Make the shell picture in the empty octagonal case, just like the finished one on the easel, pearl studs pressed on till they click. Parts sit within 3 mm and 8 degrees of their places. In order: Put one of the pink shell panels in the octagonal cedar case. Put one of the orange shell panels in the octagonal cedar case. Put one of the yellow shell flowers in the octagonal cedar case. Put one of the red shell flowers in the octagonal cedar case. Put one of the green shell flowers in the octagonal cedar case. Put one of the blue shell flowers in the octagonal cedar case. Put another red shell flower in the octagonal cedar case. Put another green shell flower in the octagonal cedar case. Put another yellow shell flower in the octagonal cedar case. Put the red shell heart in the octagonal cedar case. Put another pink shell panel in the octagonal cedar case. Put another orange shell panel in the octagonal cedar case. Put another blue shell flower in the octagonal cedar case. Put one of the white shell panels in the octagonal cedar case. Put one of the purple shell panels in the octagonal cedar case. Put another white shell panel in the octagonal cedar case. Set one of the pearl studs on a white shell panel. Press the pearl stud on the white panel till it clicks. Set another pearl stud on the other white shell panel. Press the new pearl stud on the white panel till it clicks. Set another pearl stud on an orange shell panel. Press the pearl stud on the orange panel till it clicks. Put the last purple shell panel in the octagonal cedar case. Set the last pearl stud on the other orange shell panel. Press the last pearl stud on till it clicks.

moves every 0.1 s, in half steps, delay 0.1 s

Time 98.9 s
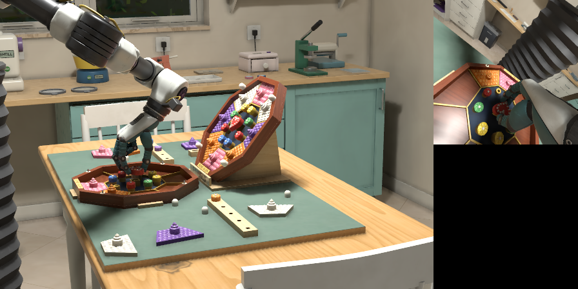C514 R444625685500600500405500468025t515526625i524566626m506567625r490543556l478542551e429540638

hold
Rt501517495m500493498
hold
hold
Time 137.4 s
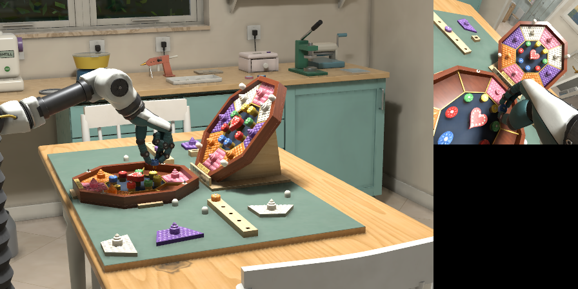C514 R456619682500600500585500552014t515531624i524560625m506561625r490543556l478542551e362584642

R463496491500486500500
R441498486500480500500
R428498482500474500500
R422504481500472500500
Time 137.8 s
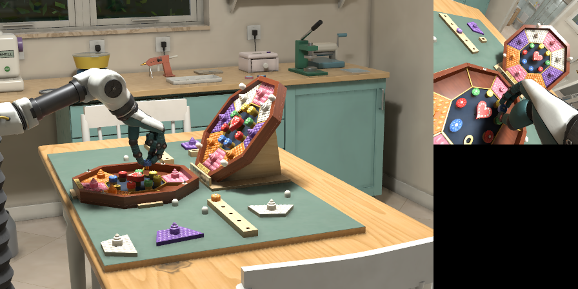C514 R448619680500600500579500561014t515531624i524560625m506561625r490543556l478542551e355585635

R426512482500472500500t501511497m500496498
R439524486500478500500t501512496
R459534490500484500500t501513496i499493498m500495498
R478532495500492502500t501509497i499494498m500497499
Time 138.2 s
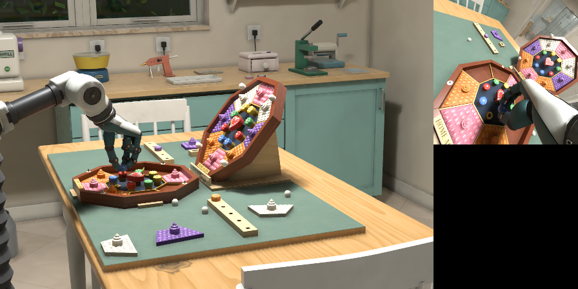C514 R434622676501600500568500574013t515532624i524560625m506561624r490543556l478542551e346584626

R494522499t501509498
R500510502
hold
R500498502
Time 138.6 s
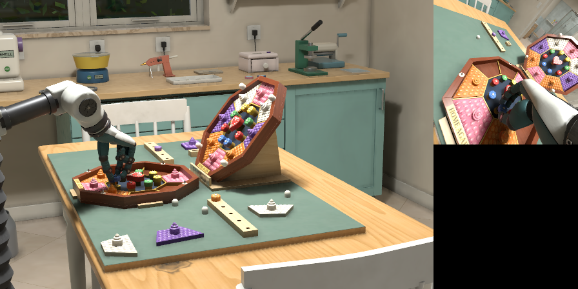C514 R432627676500600500566500575014t514532624i524559625m506561625r490543556l478542551e345584626

hold
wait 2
R501498504
R501500504
R499506504
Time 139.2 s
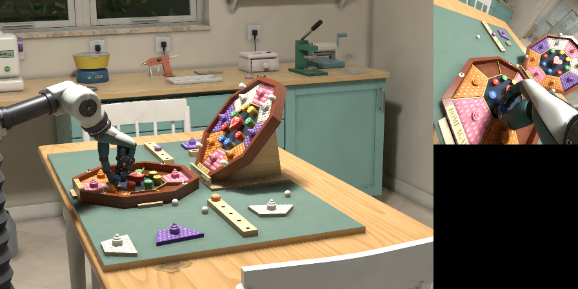C514 R433627676500600500566500575014t514532624i524559625m506561625r490543556l478542551e345584626

R500510502
R500510502
R500510502
R500508502500500498500
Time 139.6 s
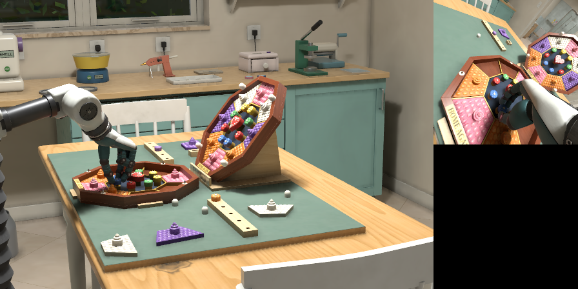C514 R433629676500600500566500575014t514532624i524559625m506561625r490543556l478542551e345584627

R500504502
hold
R500500502t502511497
hold
hold
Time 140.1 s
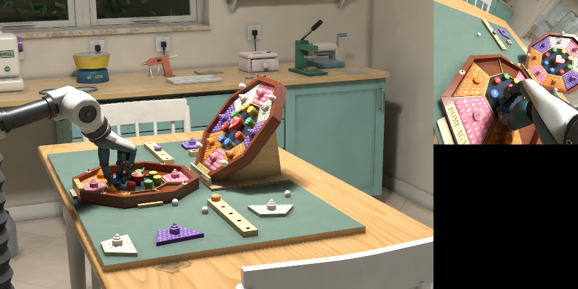C514 R433630676501600500566499575014t514532624i524559625m506561625r490543556l478542551e345584627

R500498502t501505499i499497500m500498500
Rt499500500i500499500m500499500
Rt500498500i500502500m500502500
R500494502t500496500i500504500m500504500
R500476502t500491500i500512500m500511500r500499502l500499501
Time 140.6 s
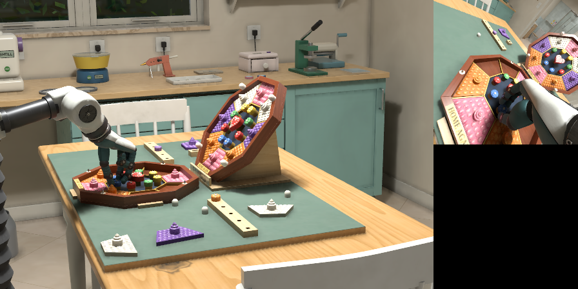C514 R433630676501600500566499575016t514530625i525560626m506562625r490543556l478542551e345584627

R500454498t501491500i500511500m500510500r500497503l501497503
R503444476500504500500t501495500m500506500r500498506l500499504
R505448450500508500500i499502499r500499504l500499503
R510466427500498500500i499500500l501499506
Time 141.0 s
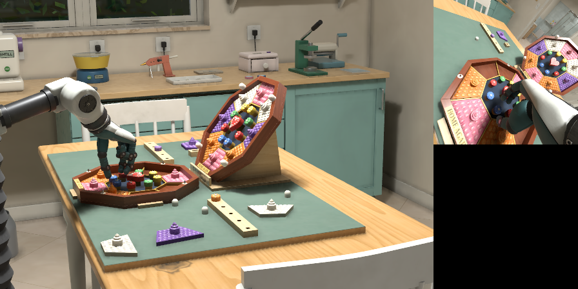C514 R433622673501600500567500574035t515522625i524572626m506572625r490540560l478540554e347581618

R513484415500484500500r500501504
R516494409500472500500
R516498409500466502500r500500502
R516498411500462502500r500500502
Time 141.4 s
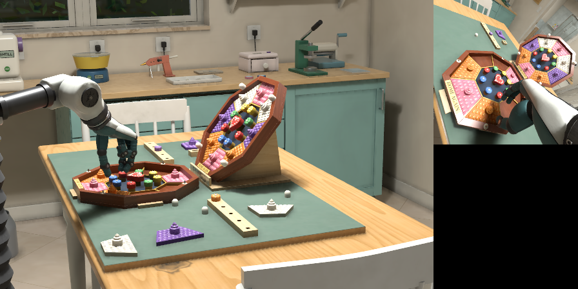C514 R436619655501600500557499582035t515522625i524572626m506572625r490541564l479539559e359560587

R515496415500462500500r500499501
R515496415500462500500
R517496416500462500500
R516496407500464500500r500500501
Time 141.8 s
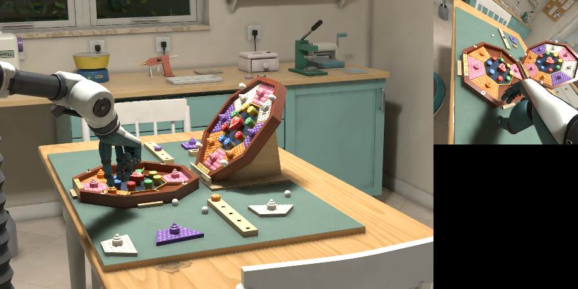C514 R438619639500600500536500593035t515522625i524572626m506572625r490540565l479539559e370539576

R517496399500464500500
R514496395500468502500
R512494395502474502500
R510494392500482500500
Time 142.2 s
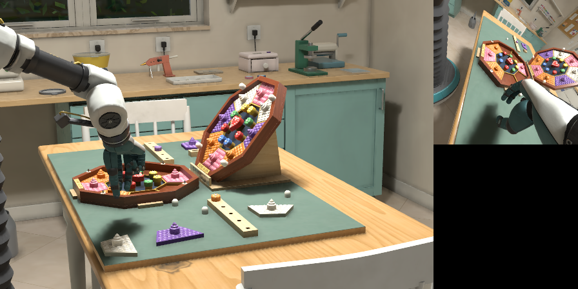C514 R443619615500600500511500599035t515522625i524572626m506572625r490540566l479539559e379526574

R506496392500492500500
R504504392500506500500
R502516395500518500500
R499530417498520500500
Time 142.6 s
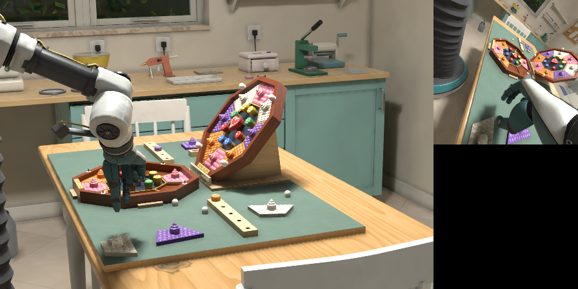C514 R445620593501600501509499600035t515522625i524572626m506572625r490540566l479539559e380528575

R497540449498516500500
R499532480498510502500
R498514498
hold
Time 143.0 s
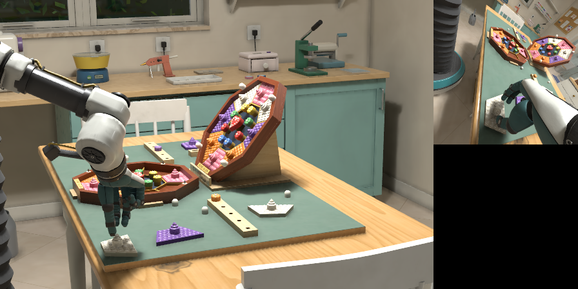C514 R445627583500600501519499598035t515522625i524572626m506572625r490540566l479539559e379535578

hold
hold
R498496502
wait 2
R497494504
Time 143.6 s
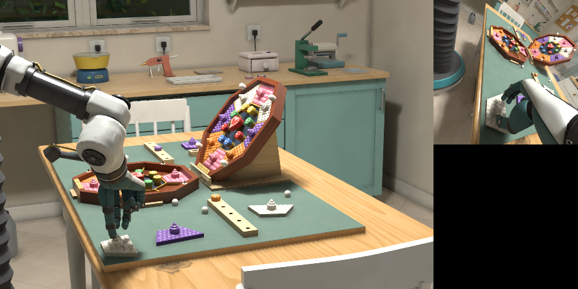C514 R445627583500600500519500598035t515522625i524572626m506572625r490540566l479539559e379536578

hold
hold
R497498504t500502500i500498500m500499500
R498512502t500506500i500494500m500496500
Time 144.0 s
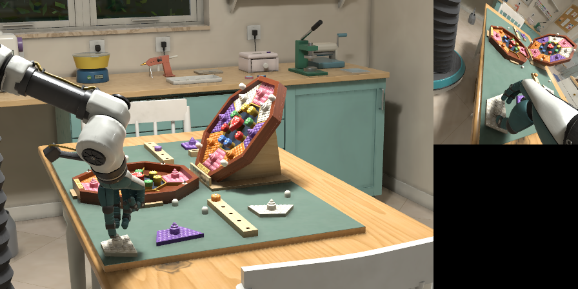C514 R444627583500600500519500598034t515522625i524571626m506572625r490540566l479539559e379536578

R498526502i500494500
R497528504t500505500i500494500m500496501
R497518506t500505500i500494500m500496501
R497508504t500505500i500494500m500495500
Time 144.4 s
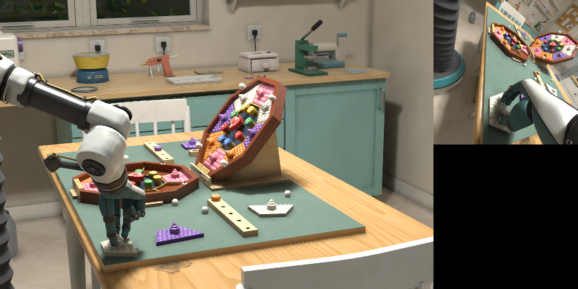C514 R445633583500600500519500598022t515529625i524564626m506567626r490540566l479539559e380542582

R497500504i500493500m500494500
Rt500505500m500494500
Rt500500499i500499499m500494499
Rt500500499m500494499
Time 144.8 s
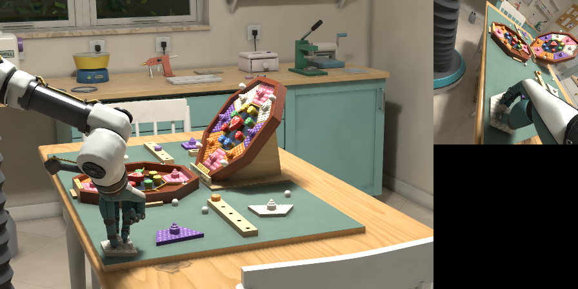C514 R444633583500600500519500598015t515530625i524560626m506561626r490540566l479539559e380543583

Rt500507498i499494498m500498498r500500499
Rt501513497i499492498m500497498r500500497l500501498
R498490502t501514497l501500497
R498462502500500498500r500500497
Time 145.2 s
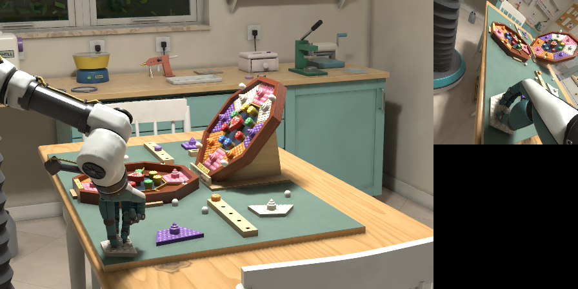C514 R444633583500600500519500598014t515531624i524559626m506560625r490540565l479539558e380543583

R499432504t501511497m500496498r500500497l501500498
R503426525500496500500t501512497i498492498m500495498r500500497l500500498
R509438550500492500500t501513497m500494498r500500497l500500498
R516460579500492500500t502513496i498491497r500500497l500500498
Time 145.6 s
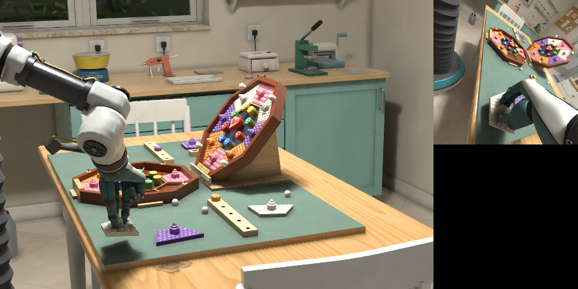C514 R446621587501600500516500599013t515531625i524559626m506560625r490540561l479539555e380528575

R522478596500494500500t502514496l500501498
R524490606502500500500r500501497l500501498
R524494608502506500500l500501498
R524496608500516500500
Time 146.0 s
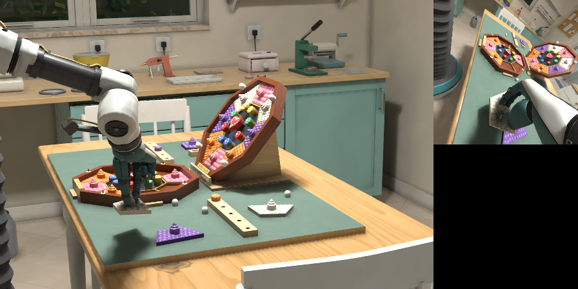C514 R450619605500600500515500599013t515531625i524558626m506560625r490541558l479540553e380530576

R524496606500522500500r499501499l500501499
R522498606500530498500
R523498602500534498500
R522498596500536500500t503515496i498491497r500501499l500501499
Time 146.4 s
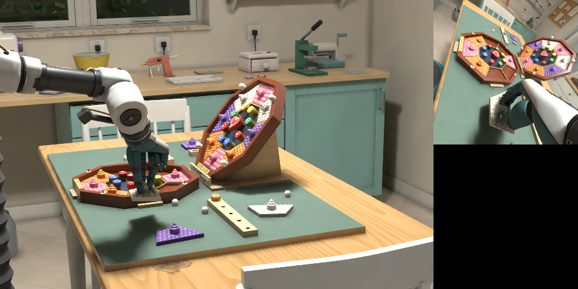C514 R455619626500600500531500595013t515531625i524558626m506560625r490542557l478541551e378542581

R520496591500538500500
R519496585500538500500
R519496583500538498500
R521498584498538498500
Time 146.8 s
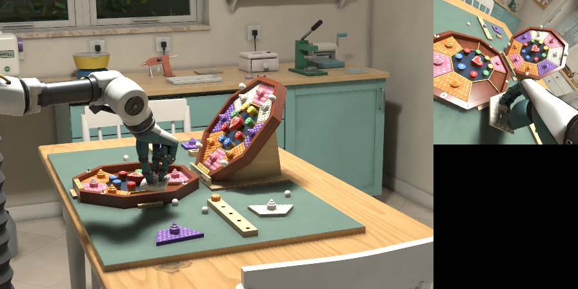C514 R460618646500600501558499582013t515532625i524559626m506560625r490542556l478542551e373563597

R521498587498536500500
R522498596498536500500
R522502596498534500500
R519514587500526498500
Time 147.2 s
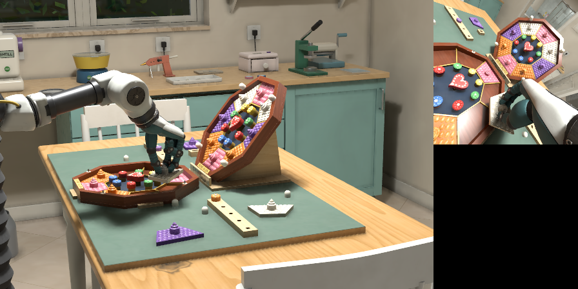C514 R464619663500600500574500567013t515532625i524559626m506560625r490542556l478542551e372574614

R515524567500514498500
R507526535498506500500
R502518512
R498510500
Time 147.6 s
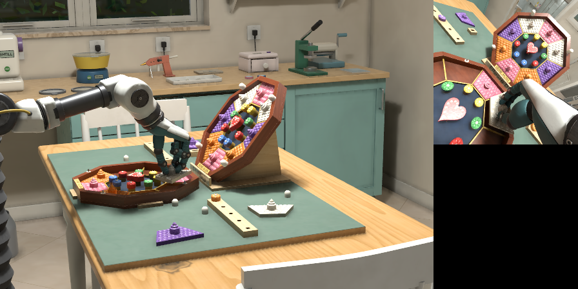C514 R467624674500600500581500559013t515532625i524559626m506560625r490542556l478542551e373580635

R496502499500500498500
hold
R498496502
hold
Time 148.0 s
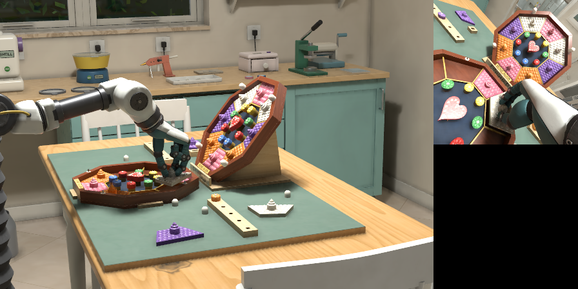C514 R467624674500600500581500559013t515532625i524559626m506560625r490542556l478542551e372580635

R500498500
R498502500500502500500
R498506500
R498508502
R498508502i498490496m500495498r500501500
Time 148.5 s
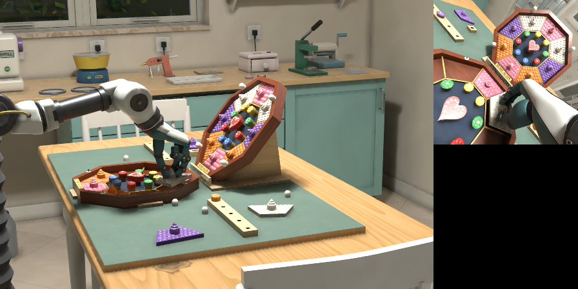C514 R467626674500600500581500558013t515532625i524559626m506560625r490542556l478542551e372581635

R498508502
R498510502
R498510502
R498508502
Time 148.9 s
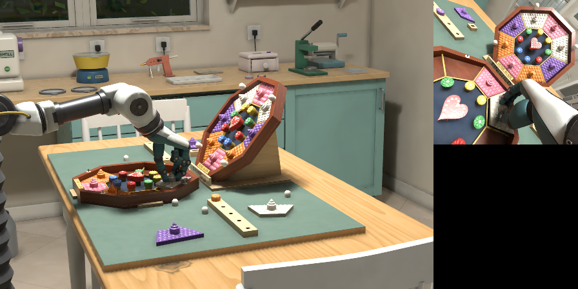C514 R467628674500600500581500558013t515531625i524558626m507560625r490543556l478542550e372581636

R498508500
R498510500
R498510500
R498494502
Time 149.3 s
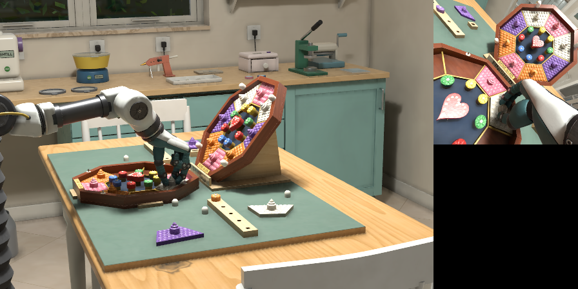C514 R467630674501600500581500558013t515531625i524558625m507560625r490543556l478542550e372581636

hold
R500490502
hold
hold
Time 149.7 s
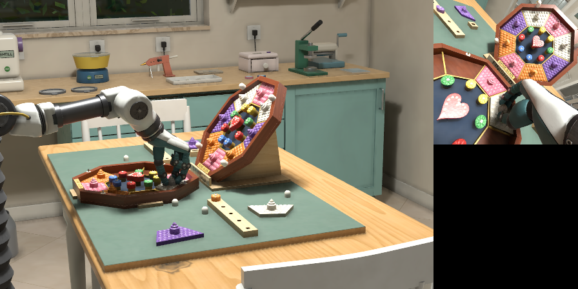C514 R467630674500600500581500558013t515531625i524558625m507560625r490543556l478542550e372581636

hold
R500496500t504515495m499496499
R502496498
R504496497500498500500
R502502498
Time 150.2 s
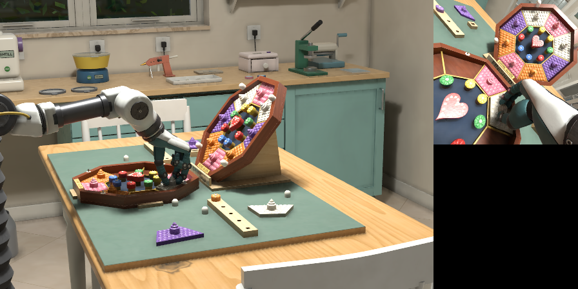C514 R467630674500600500581500559013t516531625i525558625m506559626r490543556l478542550e372580636

R498496502500500500500
R500496500
R500496500
hold
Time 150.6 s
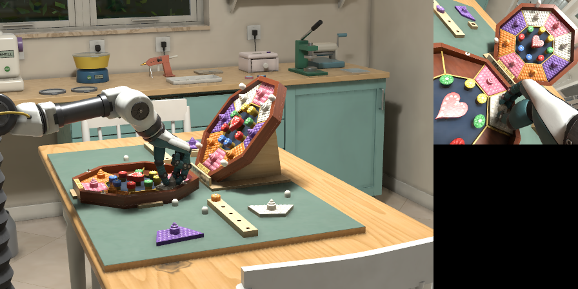C514 R467630673500600500581500559012t516531625i525558625m506559626r490543556l478542550e372580636

hold
Rt502515496i497489497m500497499
hold
R500496498500498500500
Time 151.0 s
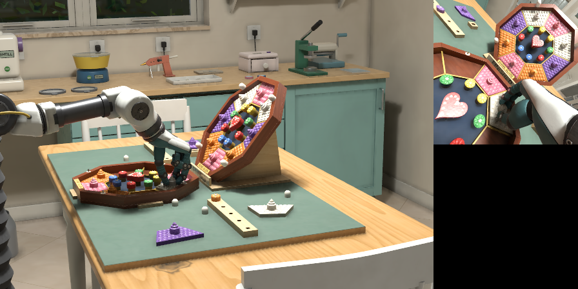C514 R467630673500600500581500559013t516531625i524558626m506559626r490543556l478542550e372580636

R503496496
R503498496498498500500
R502504498
R500496500500500500500
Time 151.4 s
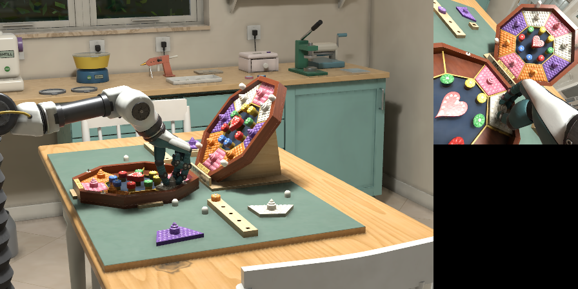C514 R467630673500600500580500560013t517531625i524558626m506559626r490543556l478542550e373580635

Rt501515496m501498499
hold
hold
hold
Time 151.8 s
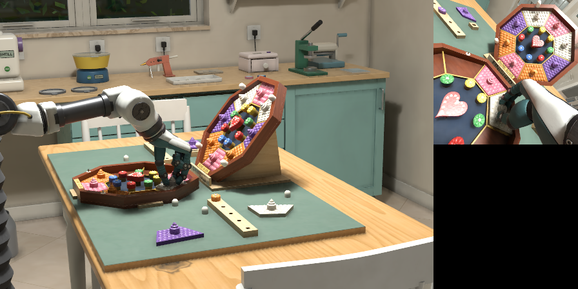C514 R467630673499600501580500560013t516531625i524559626m507560626r490543556l478542550e373580635

hold
R502498498498500498500
R504496497498498498500
R506496497
R506500497
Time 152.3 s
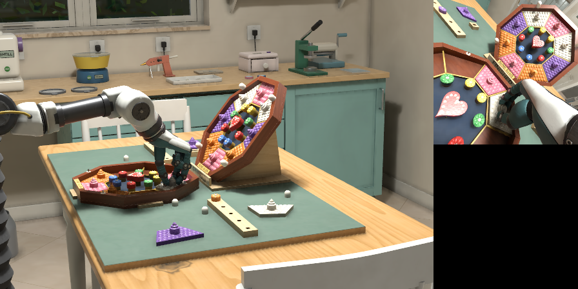C514 R467630673500600500580500560013t517531625i524559626m507559626r490543556l478542550e373580635

R498498502500500500500t499515496
hold
hold
hold
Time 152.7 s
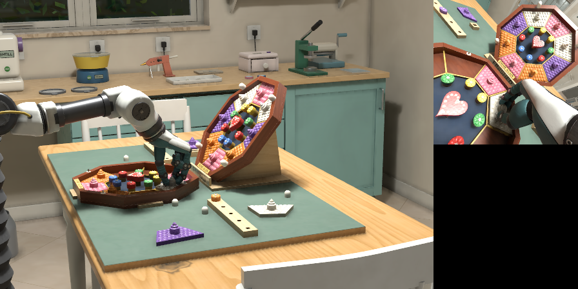C514 R467630673499600501580500560013t516531625i524558626m507560626r490543556l478542550e373580635

hold
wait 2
R495496505500498500500
R495498505500496500500
R495502505
